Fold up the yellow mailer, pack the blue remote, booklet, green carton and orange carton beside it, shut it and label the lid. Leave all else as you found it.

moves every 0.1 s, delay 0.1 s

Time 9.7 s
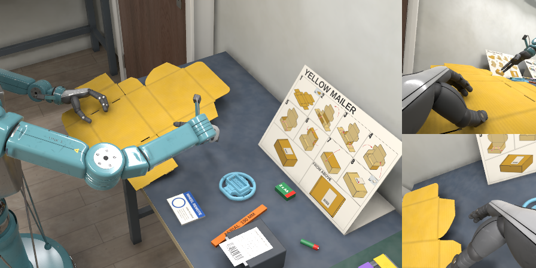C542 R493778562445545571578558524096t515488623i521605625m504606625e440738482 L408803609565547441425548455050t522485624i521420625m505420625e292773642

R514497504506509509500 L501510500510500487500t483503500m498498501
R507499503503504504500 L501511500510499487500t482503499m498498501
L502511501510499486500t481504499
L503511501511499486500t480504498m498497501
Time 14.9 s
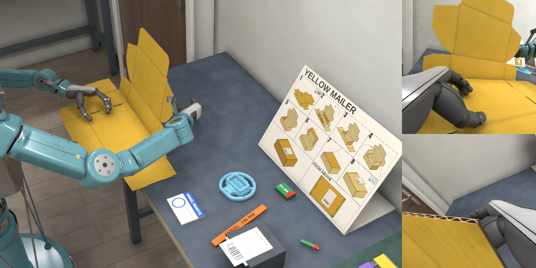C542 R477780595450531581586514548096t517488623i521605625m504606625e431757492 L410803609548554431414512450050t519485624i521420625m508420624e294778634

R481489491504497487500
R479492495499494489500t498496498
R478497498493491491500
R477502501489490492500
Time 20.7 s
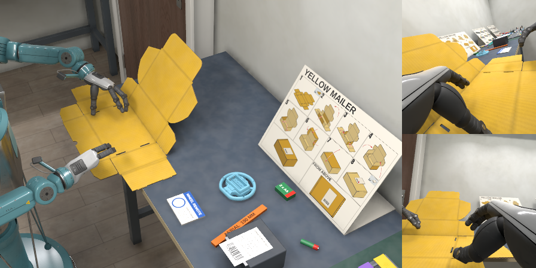C542 R414793549533549581579438505052t515513625i521580626m504580625e330771461 L421798607515590459409529528096t515513623i521398625m504394625e321765652

R466518517 L509500497514513498500
R485509509 L509500497514514498500
L509500497513514498500
L509500497513513499500
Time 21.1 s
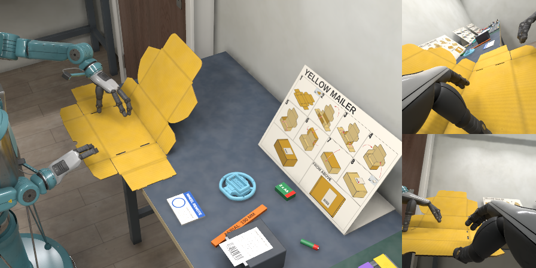C542 R408797553533549581579438505052t515513625i521580626m504580625e323768467 L424798607512596473416524549096t515513623i521398625m504394625e330762653

L508500497513513499500
L508500497513513498500
L508500497513513498500
L508500497513513498500
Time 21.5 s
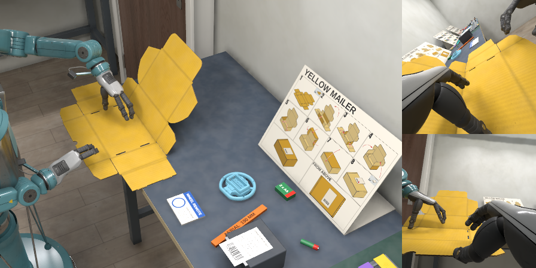C542 R408797553532549581579439505052t515513625i521580626m504580625e323769466 L427798606510599490428514568096t515513623i521398625m504394625e339759651

L508500497513513498500
L508501497513513498500
L506506498510510499500
L503513499505505500500
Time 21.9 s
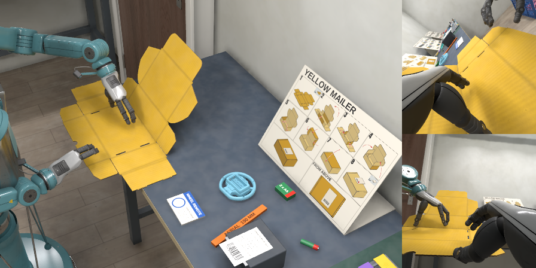C542 R408797553532549581579439505052t515513625i521580626m504580625e323769466 L431799606512599506442503582096t515513623i521398625m504394625e347756649

L500518499501501500500
L500519499
L500514500
L499513501
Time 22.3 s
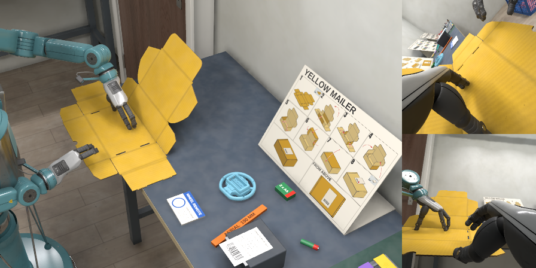C542 R407797553532549581579439505052t515513625i521580626m504580625e323768466 L431803605514599506443503582096t515514622i521398625m504395625e346757648

Lt500497501i501495498
Li501494498m500498501
Lt501496502i501493498m500497501
Li501493498
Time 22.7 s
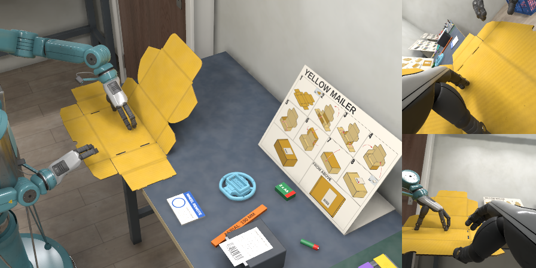C542 R407797553532549581579439505052t515513625i521580626m504580625e323769466 L431803605514599506443503582096t515515622i521394624m504395625e346758648

Lt501495502m500496501
R502500499 Lt501495502i500501500
Lt501495502i500502501
Lt501494502m500496500
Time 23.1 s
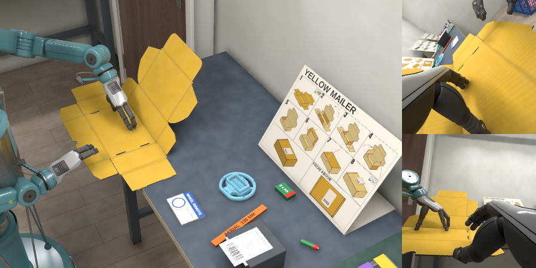C542 R408797552532549581579439505052t515513625i521580626m504580625e324769466 L431803605514599506443504582096t515514622i521395624m504395625e346758648

Li500499500m500495500
hold
R501504501
R501517504e499505512 Lt501493502m500495500
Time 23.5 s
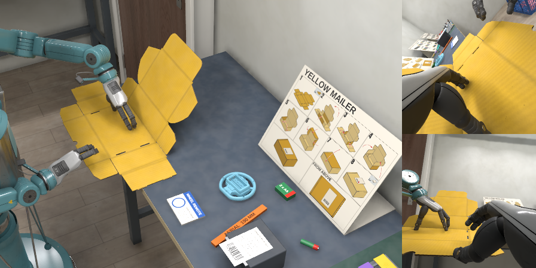C542 R407797552532549581579439505052t515513625i521580626m504580625e324769466 L431803605514599506443503582096t515514622i522394624m504395625e346758648

R504527507e502510518
R514518513e512515515
R523501516499500501500e520516507 Lt502492502m500495500
R519482513496500507500
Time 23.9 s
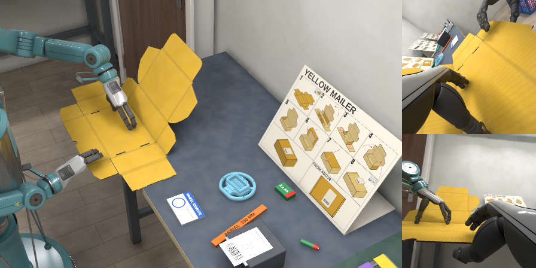C542 R412804557532549581579439505052t515513625i521580626m504580625e328774472 L431803605514599506443503582096t515514622i522394624m505394625e346757648

R512470509493499513500 Lt501492503m499495500
R512471509492497515500 Lm499495500
R514477511491495515500t502504500
R516482512491495514500t503505500 L499513501t502491503
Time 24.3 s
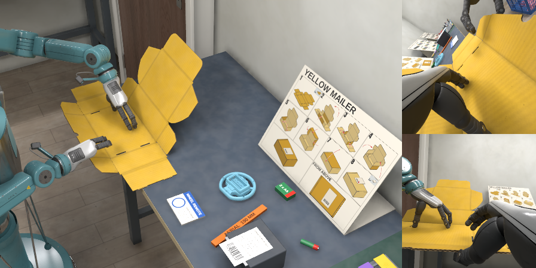C542 R417793561518563575589457515056t512510624i521580626m504580625e345779463 L431803605514599507443502582096t515513623i521394624m503392625e346757648

R517486513490495514500t505505500
R518491514489494514500t506506500 Lm501498500
R520495514489493513500t506507500 Li500501500
R522497515489492512500t507508500 Lm501499501
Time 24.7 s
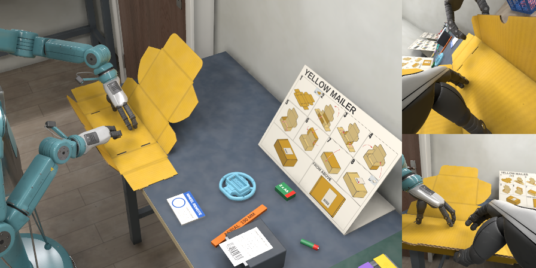C542 R424790566495577564593481530056t514510624i521580626m504580625e371784466 L431803605514599507443502582096t515513623i521394624m503391625e346757648

R523499516488492511500 Lm501500501
R524502517488491508500t505509500 Lt502491503
R525505518488490505500t504509500 Lm501501501
R529512520486492504500t503509500 Lm502501501
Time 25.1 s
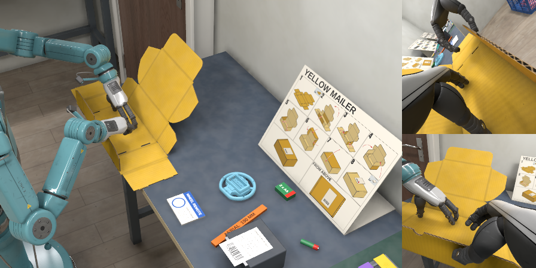C542 R431790572480585549590496544054t517512625i521580626m504580625e394783476 L431803605514599507443502582096t515512623i521394624m503391625e346757648

R530516520487495502500t502509499 Lm502502501
R520511513492498501500
R509505505
Rt499508499 Li499502501m502503501
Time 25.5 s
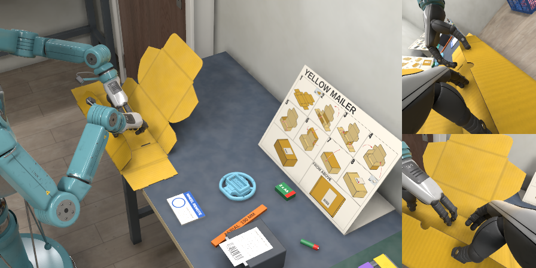C542 R438794576476590537587504548053t519512624i521580626m504580625e403781485 L431803606514599507443502582096t515512623i521394624m504391625e346757648

Li499504501
Rt498509500 Li499505501m502504501
R500501498502501499500t497509500 Li500505501
R487496484507501498500 Li500505502m502504501
R478493468511500497500t496508499 Lt501490503m502505501
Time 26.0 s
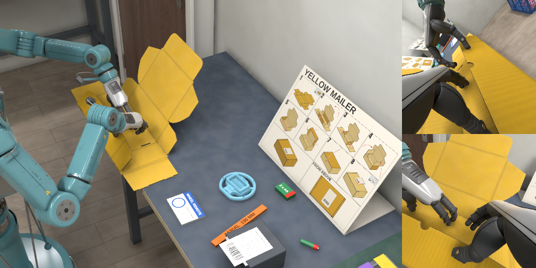C542 R436793574477589541588501548048t517517625i521580626m504580625e400781480 L431803605514599506443503582096t516513623i521397625m504392625e347757648

R483501456512500497500t496504499 Li500506501
R497511451512500498500t497501500
R510518450509499500500t498499500 Li501505501m502505501
R521517459t499498500 Li501506502
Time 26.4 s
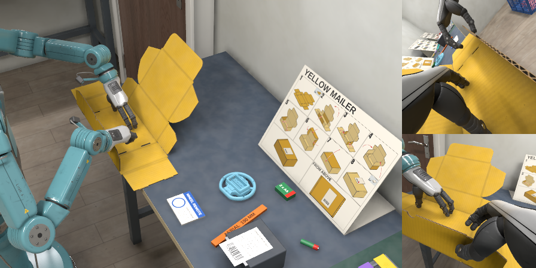C542 R432794557480582553587491548046t514520624i521580626m504580625e388775454 L431803605514599506443503582096t515513623i520398625m504393625e346757648

R533510489497501503500t500497500 Lt501489503i501508502m502505501
R537503519490501505500t500497500 Li501507502
R529500539486500505500t501497500 Li501507502
R515500547484500505500 Li501508502m501505501
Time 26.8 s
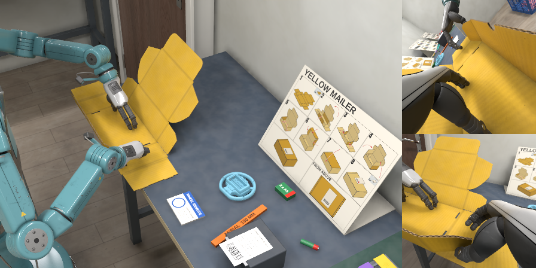C542 R445798555475585547588499548051t513515624i521580626m504580625e402775462 L431803605514599506443503582096t515514623i520398625m505393625e346757648

R496500549483500504500t502499500 Lt501488503
R484499543484499502500
R487499525 Lt501487504
R496499508497500500500t502500500
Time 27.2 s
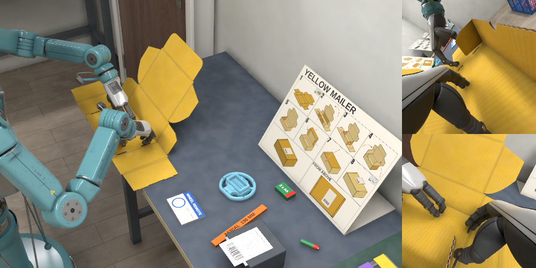C542 R442798573471592526587514548052t514513624i521580626m504580625e411776485 L431803605514599506443503582096t515514622i520399625m505394625e347757648

Rt502500500 Lt501486504i502508502m500505501
R501501501
hold
R503501498502500500500t502500501 Li502509502
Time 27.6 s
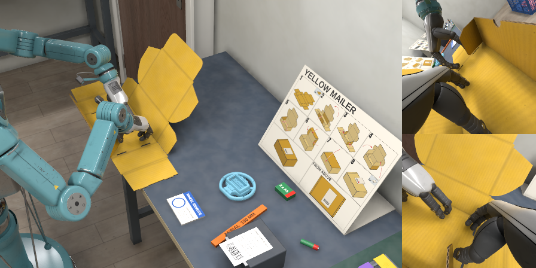C542 R442797573471592525587515547052t515513624i521580626m504580625e411776485 L431803605514599506443503582096t515513623i521399625m505394625e346757648

R511501487507501502500
R519501476513501503500
R523501471516501503500 Lm500504501
R524501470516501503500t500500499 Lt501486503
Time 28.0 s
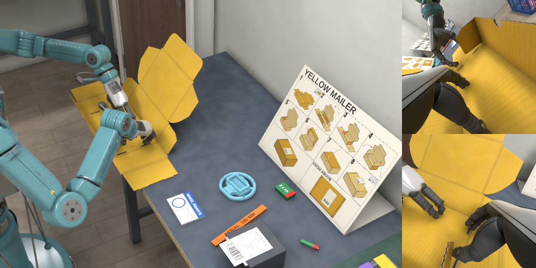C542 R447797567468587538587511548052t516513625i521580626m504580625e408776473 L431803605514599506443503582096t515513623i521399625m505394625e346757648

R524501471516501504500t499500499 Li502509502
R524501471516501504500 Lm499504501
R524501471516502503500 Li502510502
R522501474514502503500
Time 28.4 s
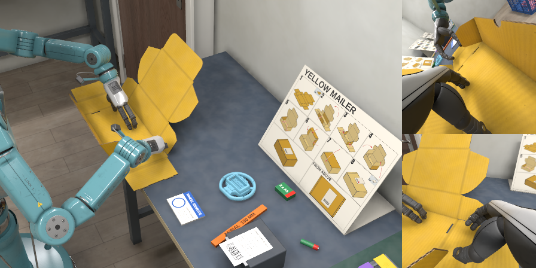C542 R457797555465574557587503549052t516513624i521580626m504580625e404773461 L431803605514599506443503582096t515513623i521399626m504394626e347757648

R513501485508501502500
R505501496 Lt502486504m500503500
Lm500502500
R501501501500500500500 Lt502486504i501510502
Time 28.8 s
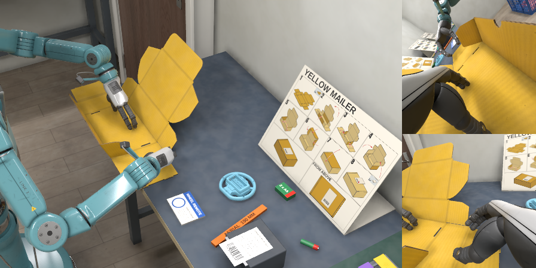C542 R461797549464567565588500548052t516513624i521580626m504580625e403772459 L431803605514599506443503582096t515512623i521399626m504395626e347757648

Li501511502m500501500
hold
Lm499500500
Lm500499500
R500501501
Lt502488503
Lm500498500
hold
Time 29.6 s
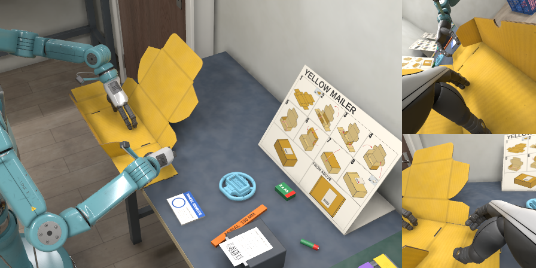C542 R461797550464567565588500548052t516513624i521580626m504580625e403772459 L431803605514599506443503582096t515511623i521399625m504395625e347757648

Lt503488503
hold
R512503507501500500500
R529505516502501500500 Lt503489503
R540506523503501501500
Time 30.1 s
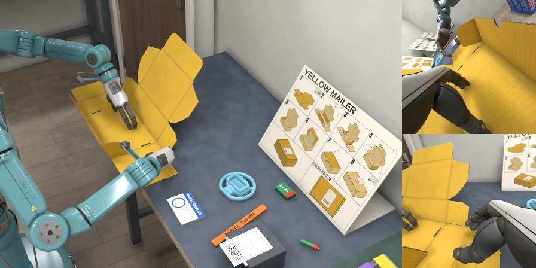C542 R464797551465566566588499548052t516513624i521580626m504580625e406773464 L431803605514599506443503582096t515511623i521399625m504394625e347757648

R543507524503501501500
R543507524503501500500
R543507524503501500500
R527506526504499501500
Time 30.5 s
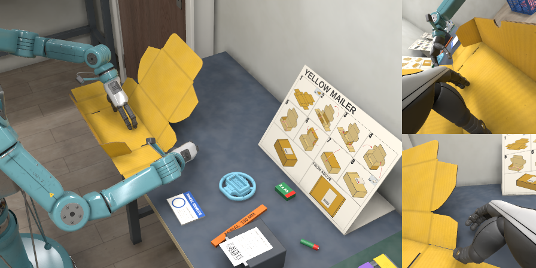C542 R485800563464562570588498547052t516513624i521580626m504580625e418770483 L431803605514599506443503582096t515512623i521399625m504394625e347757648

R503505529506496502500
R486503522504493506500 Lt503489503
R481499508500491511500
R480497499498490514500 Lt503490503
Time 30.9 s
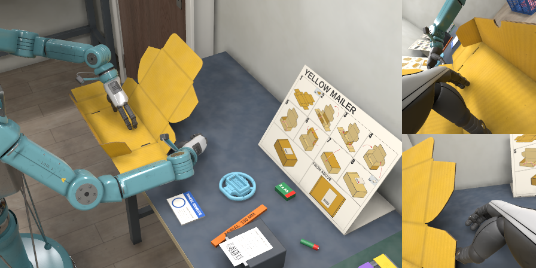C542 R482800571454555570584501554052t515513624i521580626m504580625e421768491 L431803605514599506443503582096t515512623i521399625m504394625e347757648

R479497497497489514500
R479496500497490515500
R480495504496492515500t500499501
R480495507496493516500
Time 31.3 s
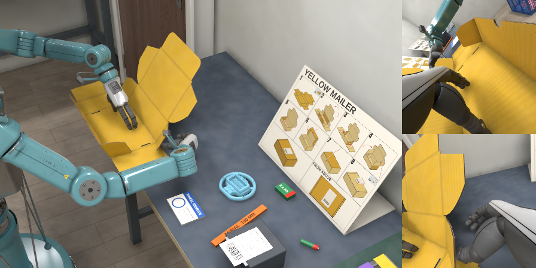C542 R472798570434546560573520565051t515515624i521580626m504580625e424766492 L431803605514599506443503582096t515512623i521400625m504394625e347757648

R479495509496493517500 Lt503490502
R482497509498496509500t501498500
R486500508500500495500 Lt503490502
R487502507502503487500
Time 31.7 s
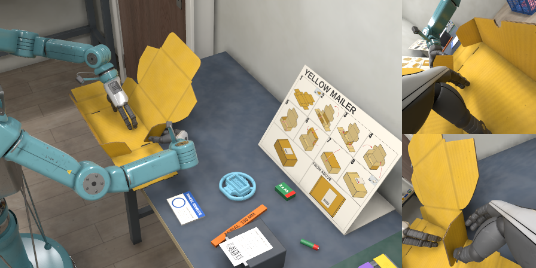C542 R464796573424537553564534569052t514513625i521580625m504580625e423766493 L431803605514599506443503582096t515512623i521400625m504394625e347757648

R485502509503504484500
R488502508504506484500 Li501511502
R491502506504508485500t501501500 Lt503490503
R493503505504510486500
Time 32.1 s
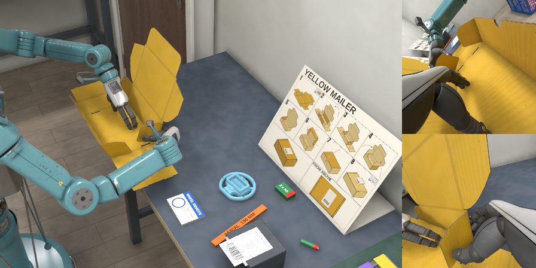C542 R458797577441552562577513563054t515512625i521581626m504580625e414774485 L431803605514599506443503582096t515512623i521400625m504394625e347757648

R493504505504511486500
R493504505504512487500t501502500i501498500e477513486
R494504505504512488500e476513489
R495506503504510487500t500502500
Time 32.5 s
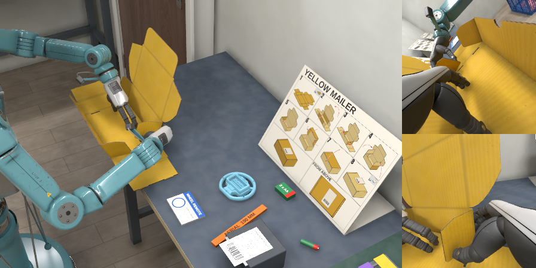C542 R457798578461557572586495551053t516513625i521581626m504580625e404780479 L431803605514599506443503582096t515512623i521400626m504394625e347757648

R496509502505506485500 Lt503489503
R497512502505504484500i500498499
R497513502505503484500
R497513502505503483500
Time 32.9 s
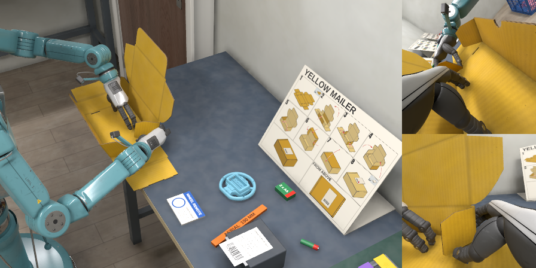C542 R456801579482558580586469541051t519515624i522580625m504580625e396783477 L431803605514599506443503582096t515512623i521400625m504394625e347757648

R496517502505503483500t496499499i499499500e494500494
R497518502503502488500t491497500
R499516502499502494500t489493501
Rt482490501
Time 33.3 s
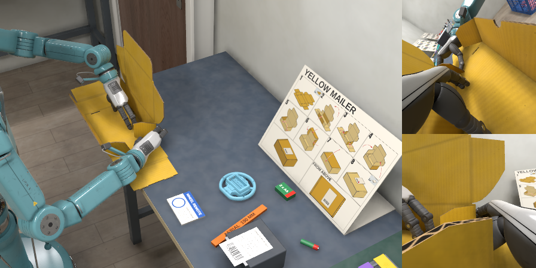C542 R455803579494554584581454536044t529521623i521580625m504580625e395782475 L431803605514599506443503582096t515512623i520400625m504394625e347757648

Rt478488501i500499501 Lt504490503
Rt475487501
Rt473485501
Rt471484500 L498514502
R499514504498500498500t469483499i501499500e495500507 L498515502e497502496
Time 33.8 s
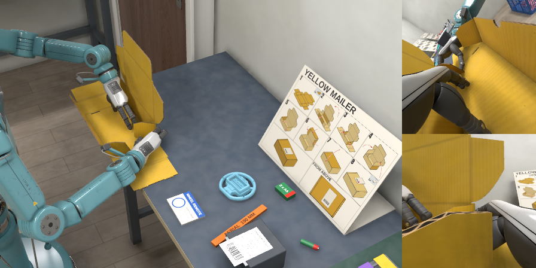C542 R456803579494554584581454535045t529520623i521580626m504580625e395782475 L431803605514599506443503582096t514512623i520400625m504394625e347757648

Rt471481499i501499500e491497511 Lt505491503i502511503e497498494
Rt468480498e486494516 Le496494492
R498515504t466480498e482493521 Li502510502e496492490
Rt465479497e480492524 Le496490489
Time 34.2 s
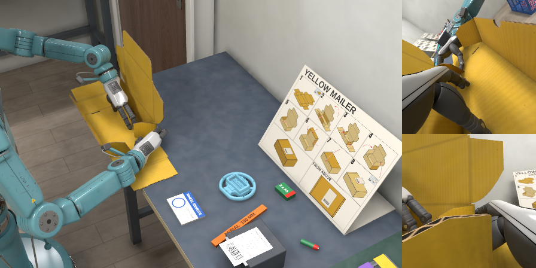C542 R456802579494554584582454535047t528519623i521580626m504580625e392779478 L431803605514599506443503582096t515511623i521400626m504394625e346754645

Rt464479496e480491525 Li502508501e497490489
R498517503t463478495e482490524 Le497490489
R498517503t463478494e485491522 L497514502t504492502e498492490
Rt470481497i500499500e488494518 Li502510502e498495492
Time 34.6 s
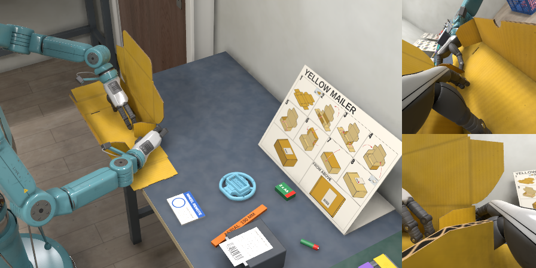C542 R456802579494553584582454535048t525517624i521580626m504580625e388773485 L431803605514599506443503582096t515511623i521400625m504394625e346748641

R498518502t486495500i500496500m500499500
Rt490502500i500493499m500497500
Rt491507499i500490498m500495499 Lt505492502
Rt488500500i500494499m500497499
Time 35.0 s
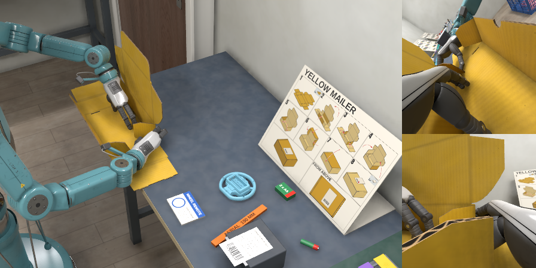C542 R455803579493555583582455536040t529523623i521577625m504578625e387772486 L431803605514599506443503582096t515512623i521400625m504394625e345747641

Rt486499501i500494500m500495500 Li502510502
Rt486495502i500496500m500497500 L497514502t504492502
Ri500497500m500498500
Rt486493502i500498500m500501500
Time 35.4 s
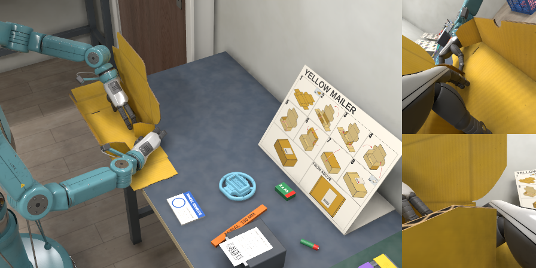C542 R455804579494555583581454536034t530526622i521575625m504574625e387772486 L431803605514599506443503582096t516512623i521400625m504394625e346747641

hold
Rt486492502i500499500 Lt504493502
hold
Rt486491502 Lt504493501
Ri500499500 Lt503494501
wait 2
Lt503495501i501512503
hold
Rt486490502 Lt503496500i501511502
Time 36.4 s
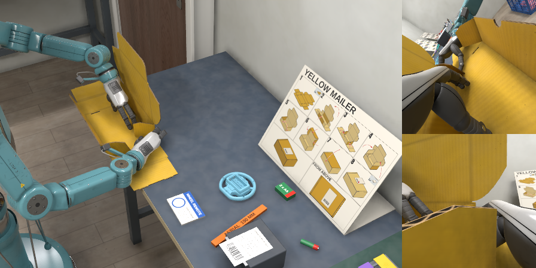C542 R455804579494555583581454536034t530526622i521575625m504574625e387772486 L431803605514599506443503582096t516511623i521400626m504394625e346747641

hold
Li501510502
Rm500501501 Li501510502
hold
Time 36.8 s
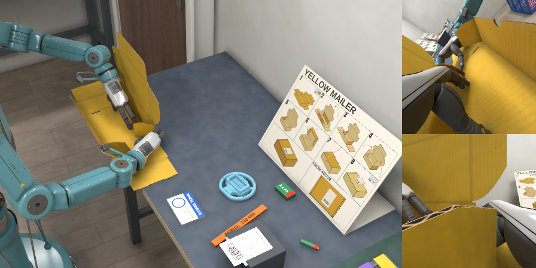C542 R455804579494555583581454536034t530526622i521575625m504575625e387772486 L431803605514599506443503582096t515512622i521399626m504394625e346747641

Lt505496501i501511502
Lt504496501
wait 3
Lt503495501
Li500510502
hold
Lt504495501
hold
R501510503
R502510504
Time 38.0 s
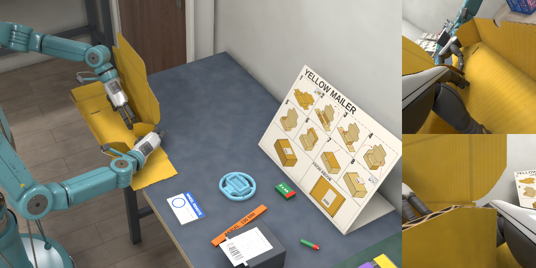C542 R455804579494555583581454536035t530525622i521575625m504576626e387772486 L431803605514599506443503582096t515512622i521400626m504394625e346747641

hold
Rt485491502
hold
Li501511502
hold
hold
hold
Li502511502
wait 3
